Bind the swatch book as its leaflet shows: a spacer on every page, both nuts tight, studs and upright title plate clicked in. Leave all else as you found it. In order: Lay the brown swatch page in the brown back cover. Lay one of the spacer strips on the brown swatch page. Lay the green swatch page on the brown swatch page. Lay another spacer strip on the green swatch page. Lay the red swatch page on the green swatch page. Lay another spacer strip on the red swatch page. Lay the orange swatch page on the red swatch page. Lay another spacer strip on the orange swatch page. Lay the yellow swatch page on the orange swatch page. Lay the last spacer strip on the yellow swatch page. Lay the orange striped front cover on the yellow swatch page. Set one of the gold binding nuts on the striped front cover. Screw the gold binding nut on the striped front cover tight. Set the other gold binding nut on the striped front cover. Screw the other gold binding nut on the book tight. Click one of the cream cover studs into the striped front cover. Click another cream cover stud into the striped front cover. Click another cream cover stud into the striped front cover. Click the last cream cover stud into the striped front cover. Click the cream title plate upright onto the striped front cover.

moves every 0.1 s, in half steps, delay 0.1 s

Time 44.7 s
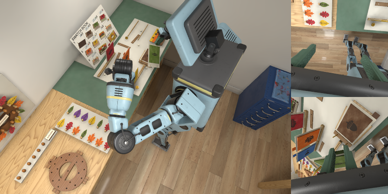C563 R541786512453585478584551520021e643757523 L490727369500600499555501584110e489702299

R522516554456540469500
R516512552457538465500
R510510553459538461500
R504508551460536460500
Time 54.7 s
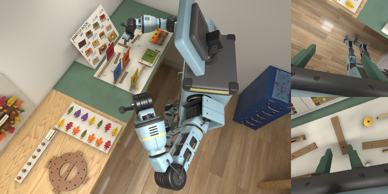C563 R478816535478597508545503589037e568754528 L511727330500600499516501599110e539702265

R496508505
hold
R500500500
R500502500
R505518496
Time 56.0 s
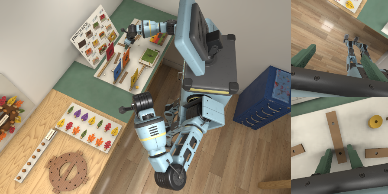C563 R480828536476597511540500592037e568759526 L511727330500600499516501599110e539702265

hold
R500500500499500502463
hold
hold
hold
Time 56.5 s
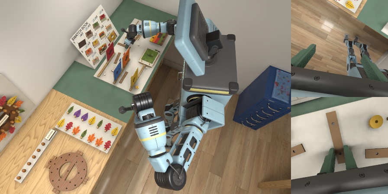C563 R479828536476596510540500592021e568759526 L511727330500600499516501599110e539702265

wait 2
R505476496
R514452491
R543448473
R575462451
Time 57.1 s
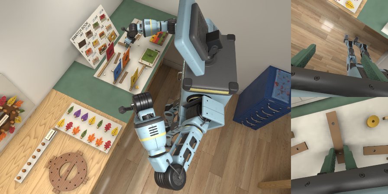C563 R482821534475596510540500592021e574756530 L511727330500600499516501599110e539702265

R591472439
R597474435
R599476435
R599478435
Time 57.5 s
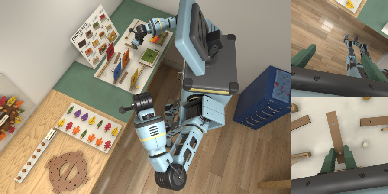C563 R499816523475596511540500592021e586750536 L511727330500600499516501599110e539702265

R601478433
R601478433498502499500
R597478435
R586482442
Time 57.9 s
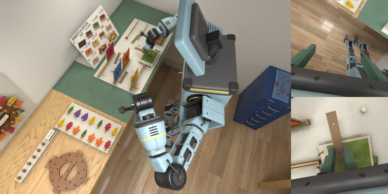C563 R520811509475596511541500591021e599740541 L511727330500600499516501599110e539702265

R564496458
R539512475
R517514488
hold
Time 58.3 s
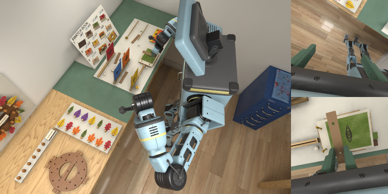C563 R534810500476596511541500591021e603734542 L511727330500600499516501599110e539702265

R500500500
hold
R497500498
R486504485
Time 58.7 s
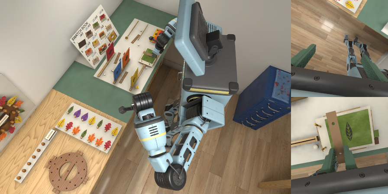C563 R535810499476597511541500591021e603734542 L511727330500600499516501599110e539702265

R475506471500502500500
R467508460
R467508460502504501500
R476512469
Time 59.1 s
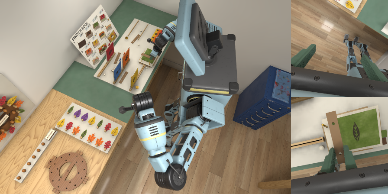C563 R530812494476597511542500591021e599744540 L511727330500600499516501599110e539702265

R486516482
R493516492
R498516499
R500516500
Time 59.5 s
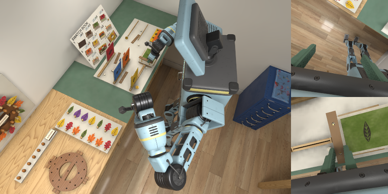C563 R527815489476596512543500590021e595752537 L511727330500600499516501599110e539702265

R500518500
R501518498
R501516498
R500510500
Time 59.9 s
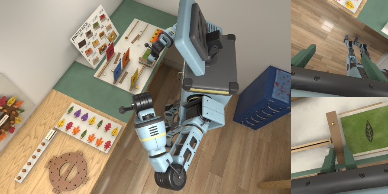C563 R527818489476596512543500590021e595753536 L511727330500600499516501599110e539702265

R498504499
R501500498
R503500500
R503500502
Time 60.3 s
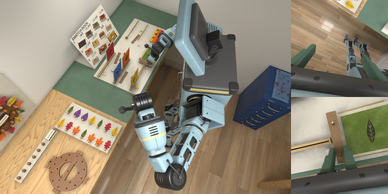C563 R527820489476596512543500590021e595754536 L511727330500600499516501599110e539702265

R501502506
R498500503
R496502502
R497504500
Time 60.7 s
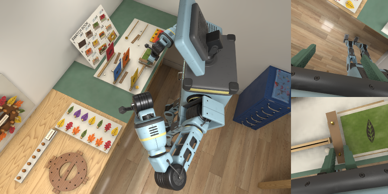C563 R527820490476596511543500590021e595754536 L511727330500600499516501599110e539702265

R501508498
hold
hold
hold
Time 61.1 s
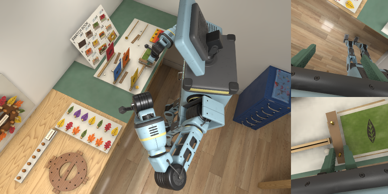C563 R527821489476596512543500590021e595754535 L511727330500600499516501599110e539702265

R500512500
R500522500
R500518500
hold
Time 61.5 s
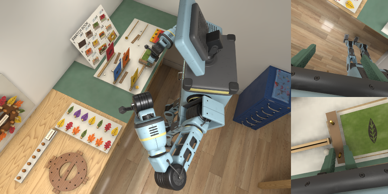C563 R527823489476596512543500590021e595755535 L511727330500600499516501599110e539702265

hold
hold
R500500500500500500510
R500500500500500500507
hold
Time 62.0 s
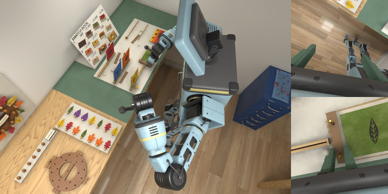C563 R527824490476596512543500590023e595756535 L511727330500600499516501599110e539702265

hold
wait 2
R500474500500500500512
R494444501
R471422505504500508500
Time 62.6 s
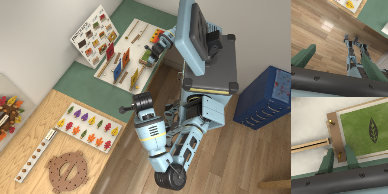C563 R527822489476596512543500590028e595755535 L511727330500600499516501599110e539702265

R446416509508500516500
R423416512510500520500
R406418514512500524500
R401422515512498527500
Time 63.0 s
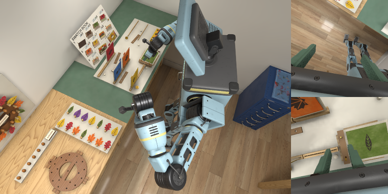C563 R516805491467593516543500590040e590752536 L511727330500600499516501599110e539702265

R402424514512498527500
R399424511511500526500
R396430509511500526500
R390442510512498527500
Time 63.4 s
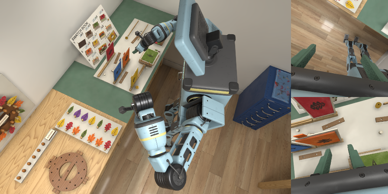C563 R495788494450583523542500591040e579754533 L511727330500600499516501599110e539702265

R386456509513498530500
R384476510514500531500
R390494510514500528500
R412504506512498524500
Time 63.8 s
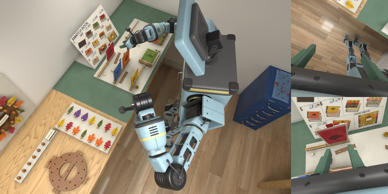C563 R468778497432567531542500591040e564757525 L511727330500600499516501599110e539702265

R439504504508498519500
R469504501
hold
R500502500
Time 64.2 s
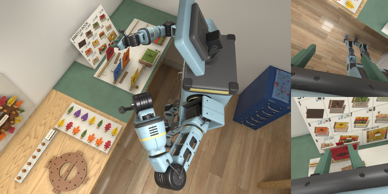C563 R457778497426558534541500591040e561759522 L511727330500600499516501599110e539702265

hold
hold
hold
R487510508500500503500
R472518514501502506500
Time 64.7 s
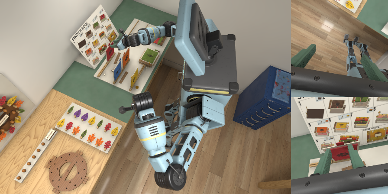C563 R456779497425557534541500591040e561759522 L511727330500600499516501599110e539702265

R471520515502502504500
R476514512
R480512510
R484512508
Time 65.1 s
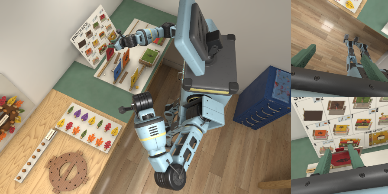C563 R450782501424555535542500591040e559760520 L511727330500600499516501599110e539702265

R491508506
hold
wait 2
R500500500500500500460
hold
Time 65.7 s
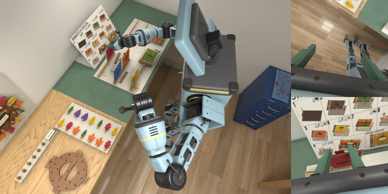C563 R449784501424555535542500591040e558760519 L511727330500600499516501599110e539702265

hold
hold
hold
hold
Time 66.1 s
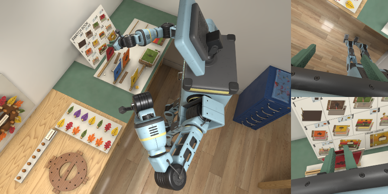C563 R449784501424555535542500591021e558760519 L511727330500600499516501599110e539702265

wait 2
R500486500
R500468500
R500452500
R503446500499500502500
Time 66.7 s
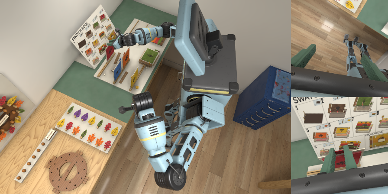C563 R449779501424555535542500591021e558759519 L511727330500600499516501599110e539702265

R514444505490504500500
R526436509477508500500
R541420516467514500500
R551404519460518500500
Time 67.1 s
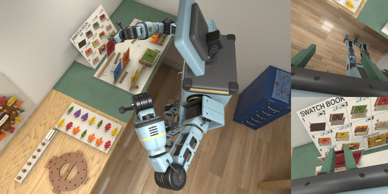C563 R453766503425559531545510588021e558755522 L511727330500600499516501599110e539702265

R557394521453520499500
R559396522448520499500
R565414524445524496500
R569438525441530495500
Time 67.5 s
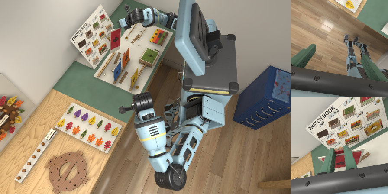C563 R467742508430569517559543568021e563745530 L511727330500600499516501599110e539702265

R569476525440534493500
R568506526438536489500
R566536525441536485500e556522515
R568554526442536484500e568528513
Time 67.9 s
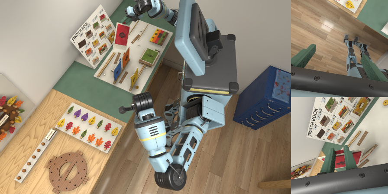C563 R480741512437577503574559533021e570745533 L511727330500600499516501599110e539702265

R574566528444534481500e582526514
R583572530447530477500e592524512
R590576533454524475500e593526503
R595578534461520473500e588532494
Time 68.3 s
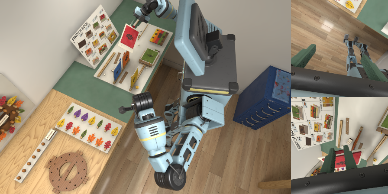C563 R497755518448584484585552490021e587751536 L511727330500600499516501599110e539702265

R597580534466516472500e579538485
R597582534469512471500
R598580536469510471500
R598578536468508473500e570512483
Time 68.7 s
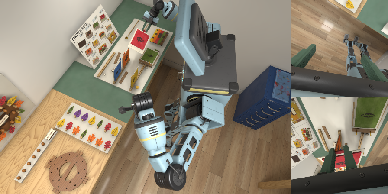C563 R518772526462586467591529470021e605759533 L511727330500600499516501599110e539702265

R596578532469508474500e568498489
R591576532472510474500e562492491
R566572522480506480500e539498492
R535560514488504489500
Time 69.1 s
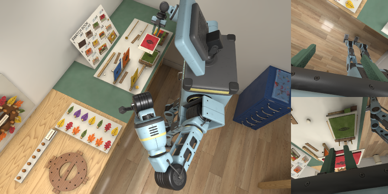C563 R538790533475582449591503460021e621760530 L511727330500600499516501599110e539702265

R514538505
R504516501
hold
hold
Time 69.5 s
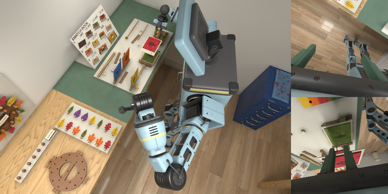C563 R540795534476582448591500459021e621761529 L511727330500600499516501599110e539702265

R496528492
R494556485
R492570484
R495570486
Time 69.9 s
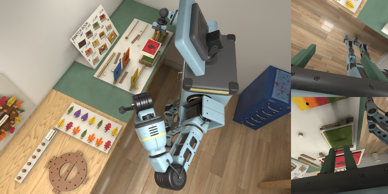C563 R539803532477582448591500459021e621763527 L511727330500600499516501599110e539702265

R497560490
R500546497
R499526502
hold
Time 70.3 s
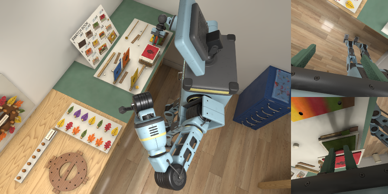C563 R539815530476582448591500459021e621767524 L511727330500600499516501599110e539702265

R500500500
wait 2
R500502500499500502500
R500504500
R500508500
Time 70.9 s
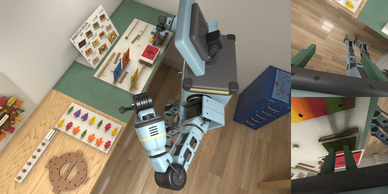C563 R538815530476582448591500459021e621768524 L511727330500600499516501599110e539702265

R500508500
R500510500
R500512500502500497500
R500512500504500498500
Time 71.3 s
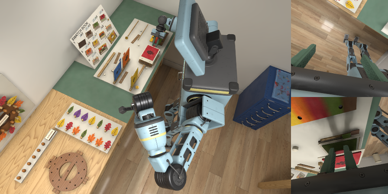C563 R538817530476582447591500459021e620769524 L511727330500600499516501599110e539702265

R500510500504500498500
R498508499
hold
R498502499
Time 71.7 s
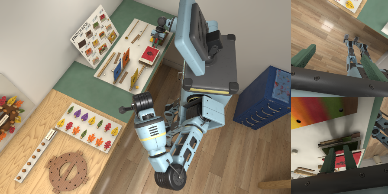C563 R538819530477583449591500459021e620769524 L511727330500600499516501599110e539702265

R504502498
R506502499
R505500504
R501500506
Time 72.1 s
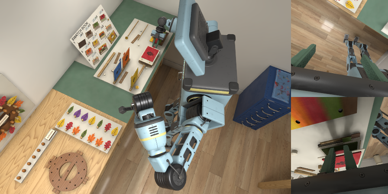C563 R539820530476583449591500458021e621769523 L511727330500600499516501599110e539702265

R494502505
R493502500
R495502496
R501516496
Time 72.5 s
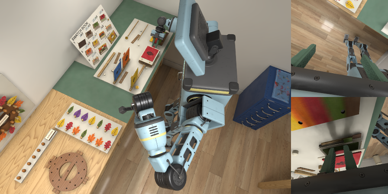C563 R538820531477583449591500459021e619769524 L511727330500600499516501599110e539702265

R504528498
R504522501
hold
hold
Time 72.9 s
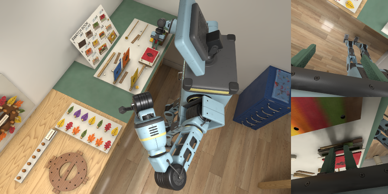C563 R538824530477583449591500458021e619770523 L511727330500600499516501599110e539702265

hold
R500500500500498500513
hold
R500500500500500500500
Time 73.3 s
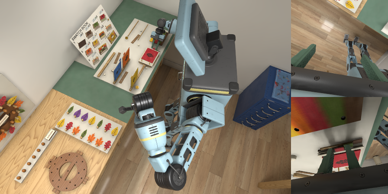C563 R539824530477583449591500459034e619770523 L511727330500600499516501599110e539702265

hold
hold
hold
R503480510
R500462523504500498503
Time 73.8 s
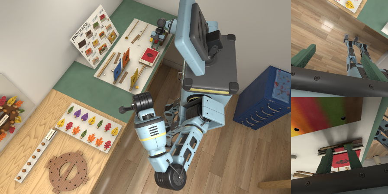C563 R539824530477583449591500459034e619770523 L511727330500600499516501599110e539702265

R472464537517502490500
R441480545530504483500
R421492548538504479500
R415502546542504477500
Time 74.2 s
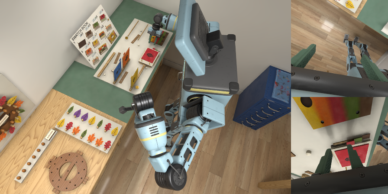C563 R531817539484592463590498457037e613765528 L511727330500600499516501599110e539702265

R416504544544506478500e393498502
R416502544543506480500e388510486
R415502543543506480500e381506478
R413502545546506479500e377496470
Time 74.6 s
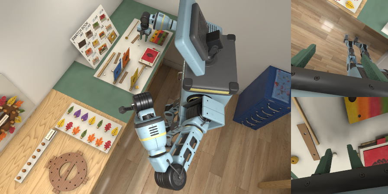C563 R513818548500600494588497453037e590763530 L511727330500600499516501599110e539702266

R419498541540504483500
R435498529532502487500
R460502517522502491500
R482500507
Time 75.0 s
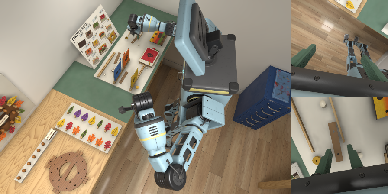C563 R498818556512597520586499450037e567761523 L511727330500600499516501599110e539702266

R496500502503500500500
hold
hold
hold
R494520491500502500500
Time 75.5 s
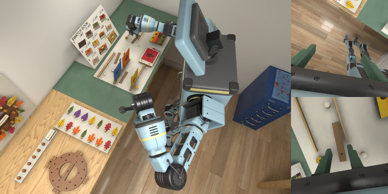C563 R496818557513597523586500450037e563761522 L511727330500600499516501599110e539702265

R492536484
R492540484498502499500
R494534491500504500500
R496528495
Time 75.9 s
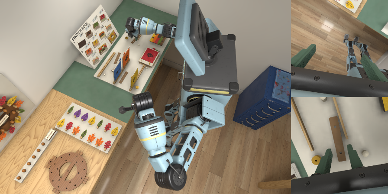C563 R495824554514597522586499448037e561762519 L511727330500600499516501599110e539702265

R500520497500500500500
R498510499
hold
R500500500
